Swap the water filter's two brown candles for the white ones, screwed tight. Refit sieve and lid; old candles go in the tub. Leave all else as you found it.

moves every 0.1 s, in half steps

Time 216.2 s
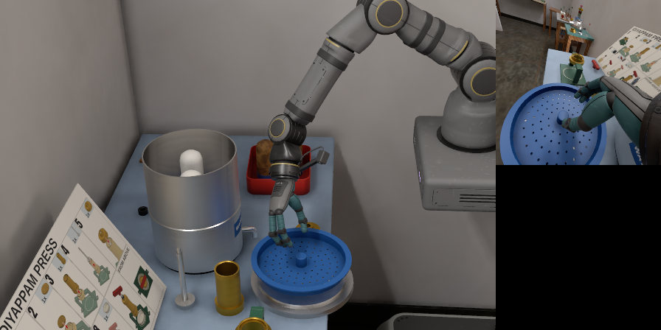C532 R516730550535590472437500422045t513511604i518568605m504569605e563632605

hold
hold
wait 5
R504520499t500505500i500495500m500495500
R509540495
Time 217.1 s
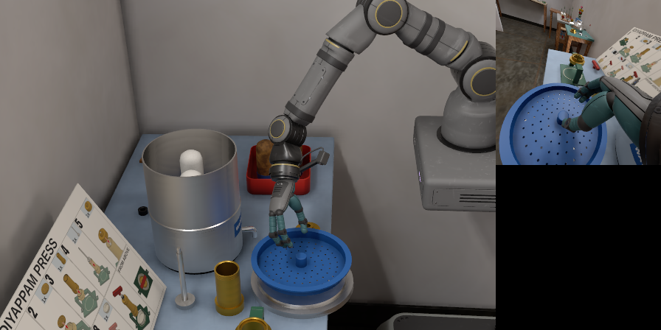C532 R516731550535590472437500422043t513511604i518567606m504568605e563633605

R510554493t500505500i500495500m500495500
R510554493m500499500
R508546493t501511498i499492498m500497499
R507534496t500501500i500498500m500499500
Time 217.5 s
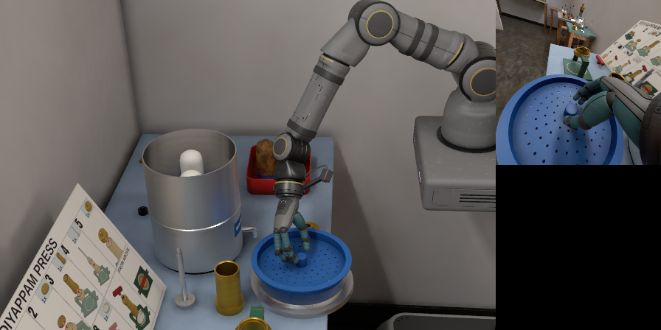C532 R518741548535590472438500422032t513517604i518561605m504563605e559639606

R504518499i500501500
hold
hold
hold
Rt500505500i500495500m500495500
